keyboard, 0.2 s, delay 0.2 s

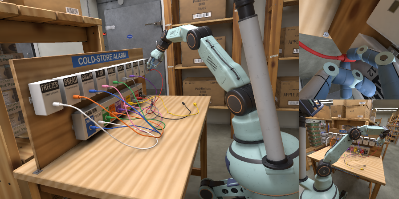R -9 151 1408, -53 82 21, -76 -57 30, 17, tips 0 28 100, 11 -2 141, -11 -2 141. Base. Camera 371, -2 26 97, 100 8 0

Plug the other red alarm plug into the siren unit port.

> z10 index 16 3 4 middle -17 3 4
